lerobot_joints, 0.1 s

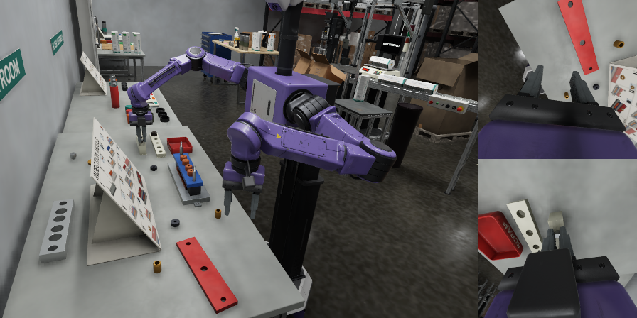R joints 111 45 49 86 -50 -79 -36, 562 -299 72, 0 0 -100, 100 0 0, 12. L joints 150 98 41 112 -47 -128 -56, 401 469 179, 0 0 -100, 88 -48 0, 54. Torso joints 780. Base. Camera 677 1049 635, -37 -82 -44, -93 37 8
{"right_j1.pos": 110.8, "right_j2.pos": 45.4, "right_j3.pos": 49.4, "right_j4.pos": 85.7, "right_j5.pos": -49.9, "right_j6.pos": -78.7, "right_j7.pos": -36.4, "right_grip.pos": 12, "left_j1.pos": 150.1, "left_j2.pos": 98.0, "left_j3.pos": 41.1, "left_j4.pos": 111.9, "left_j5.pos": -46.7, "left_j6.pos": -128.4, "left_j7.pos": -55.9, "left_grip.pos": 57, "t1.pos": 779.9, "forward.pos": 0.0, "left.pos": 0.0, "turn_left.pos": 0.0}

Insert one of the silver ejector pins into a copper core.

{"right_j1.pos": 113.6, "right_j2.pos": 45.8, "right_j3.pos": 49.3, "right_j4.pos": 86.5, "right_j5.pos": -47.7, "right_j6.pos": -81.5, "right_j7.pos": -35.6, "right_grip.pos": 0, "left_j1.pos": 150.1, "left_j2.pos": 98.2, "left_j3.pos": 41.2, "left_j4.pos": 111.9, "left_j5.pos": -46.6, "left_j6.pos": -128.5, "left_j7.pos": -55.8, "left_grip.pos": 57, "t1.pos": 779.9, "forward.pos": -0.1, "left.pos": 0.0, "turn_left.pos": 0.0}
